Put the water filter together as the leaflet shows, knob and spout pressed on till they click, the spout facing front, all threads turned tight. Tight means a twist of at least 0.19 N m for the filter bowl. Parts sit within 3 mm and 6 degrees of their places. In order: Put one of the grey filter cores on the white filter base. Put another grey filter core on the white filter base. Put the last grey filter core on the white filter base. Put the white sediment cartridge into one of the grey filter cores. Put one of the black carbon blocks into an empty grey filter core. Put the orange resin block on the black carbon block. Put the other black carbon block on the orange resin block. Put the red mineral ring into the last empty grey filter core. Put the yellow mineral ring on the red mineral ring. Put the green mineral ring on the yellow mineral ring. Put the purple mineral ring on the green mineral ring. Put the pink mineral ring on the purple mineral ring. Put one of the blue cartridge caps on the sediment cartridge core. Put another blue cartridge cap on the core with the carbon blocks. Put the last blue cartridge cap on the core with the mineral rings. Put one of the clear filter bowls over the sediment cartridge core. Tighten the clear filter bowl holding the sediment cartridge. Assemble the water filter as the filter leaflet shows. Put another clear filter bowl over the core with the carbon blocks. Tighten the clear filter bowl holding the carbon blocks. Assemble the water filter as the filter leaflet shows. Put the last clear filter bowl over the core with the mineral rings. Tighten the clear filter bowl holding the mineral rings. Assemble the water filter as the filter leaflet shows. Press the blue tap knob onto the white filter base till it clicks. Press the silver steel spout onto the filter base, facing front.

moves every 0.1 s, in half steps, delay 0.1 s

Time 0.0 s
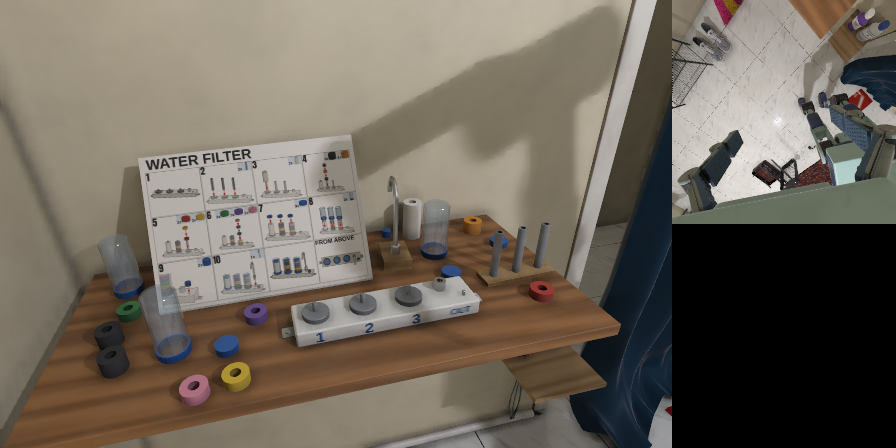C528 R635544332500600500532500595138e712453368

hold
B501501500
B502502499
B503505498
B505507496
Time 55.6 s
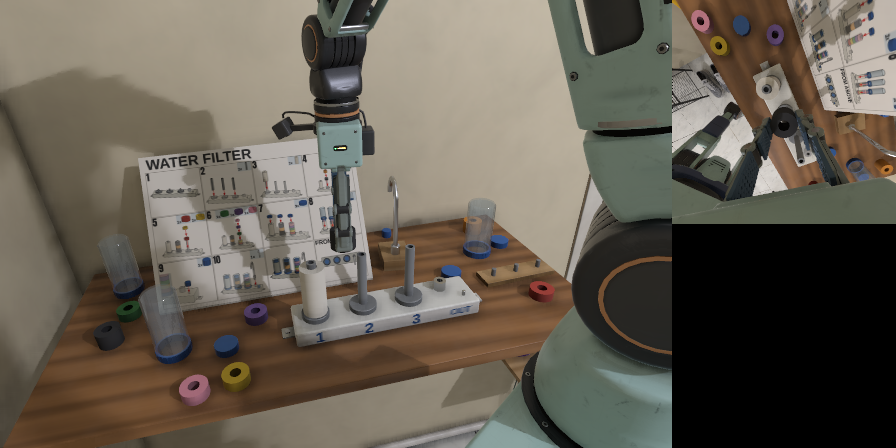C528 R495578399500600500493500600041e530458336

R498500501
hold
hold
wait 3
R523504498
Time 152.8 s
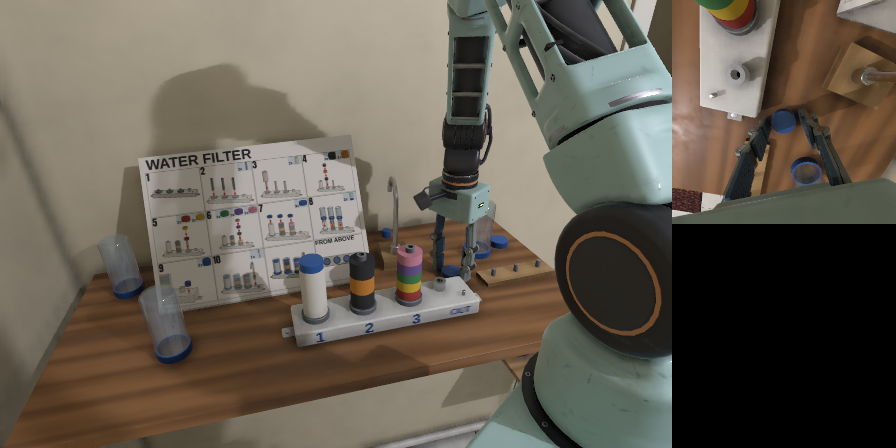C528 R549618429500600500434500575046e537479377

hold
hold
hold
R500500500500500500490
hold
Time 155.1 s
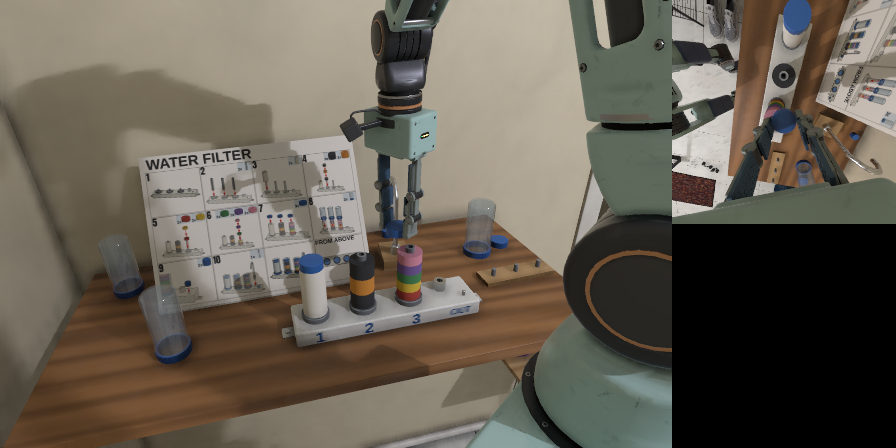C528 R514578403500600501434500575039e537456334

R430508446
R447512459
R465510474
R485506488
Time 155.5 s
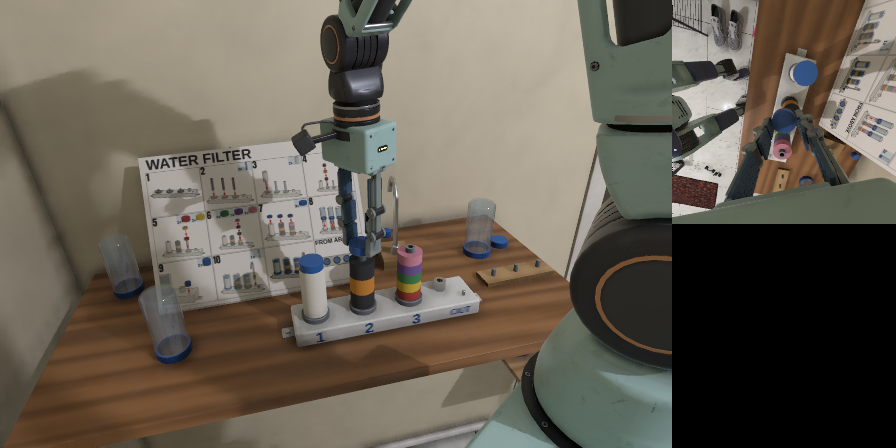C528 R502579393501600500434500575039e536455332

R497502497
hold
hold
hold
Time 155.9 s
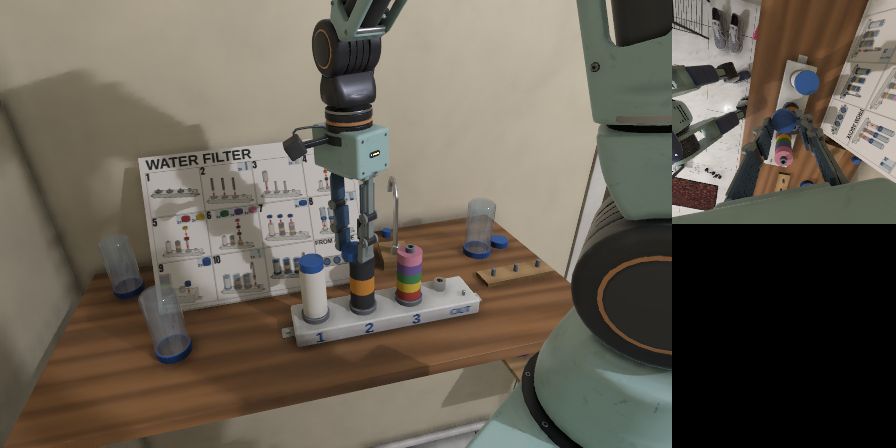C528 R500580392500600500434500575039e535455332

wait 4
R509504520
R518508538
R515510535
R510510522
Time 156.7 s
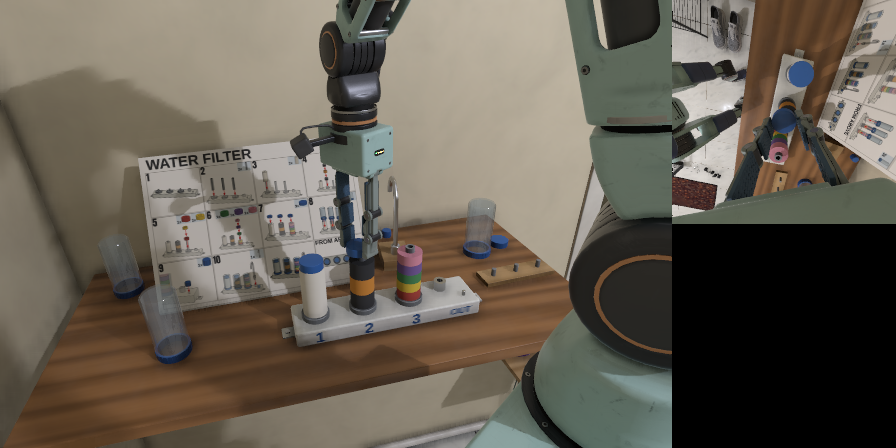C528 R502581397500600500434500575039e534456335

R503512508
R501516502
R500520500
R500520500e485506505
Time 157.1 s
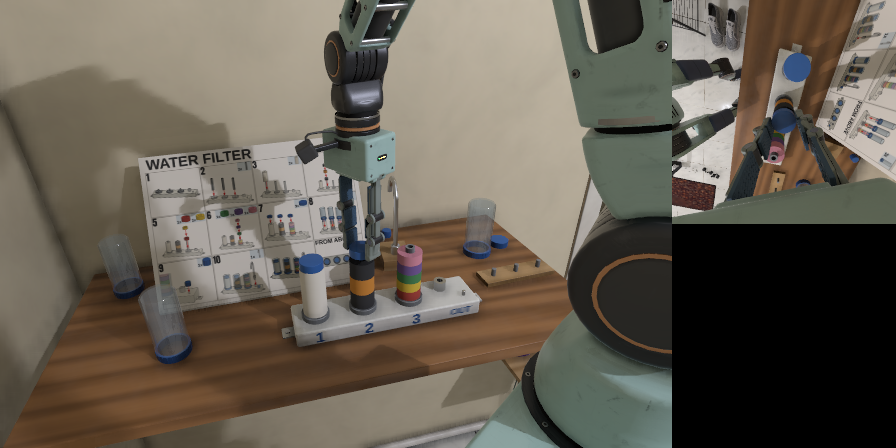C528 R503584398500600500434500575039e532457337

R500512500
hold
hold
R500502500500500500521
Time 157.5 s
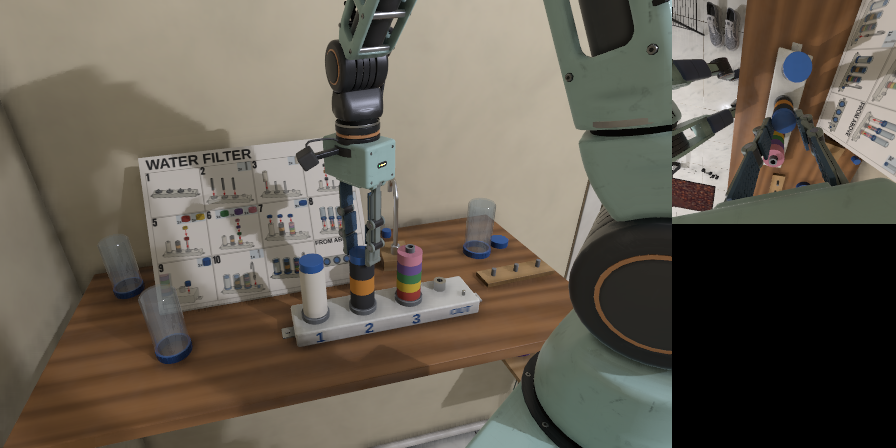C528 R503586398500600500434500575039e530458338

hold
hold
hold
hold
